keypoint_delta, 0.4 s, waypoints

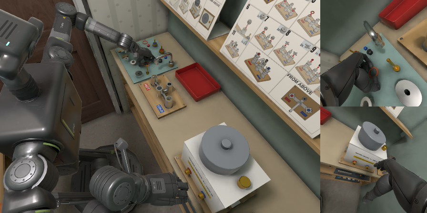R -5 597 114, 0 100 0, 99 0 17, 96, tips 15 -12 123, 21 106 124, 4 106 125, -13 107 122, -28 104 102. L -102 818 888, 0 100 0, -89 0 -45, 19, tips 17 -23 107, 17 -70 108, 6 -44 65, -10 -42 58, -22 -41 53. Base. Camera 834, -2 82 57, 100 2 0

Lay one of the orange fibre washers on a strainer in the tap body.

R500500500t500500500 L505438484514501507487501493t500497499i500505498m500500500r500500500l501501501 B500500500
